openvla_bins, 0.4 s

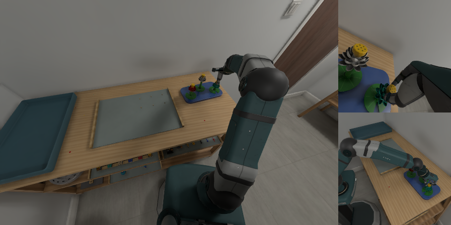R 353 -225 815, 0 60 80, 27 -77 58, 12, tips 17 29 125, 15 66 125, 7 45 69. Camera 615, 0 -61 -80

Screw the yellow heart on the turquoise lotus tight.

128 128 128 128 128 128 18 114 133 128 141 123 128 128 128 128
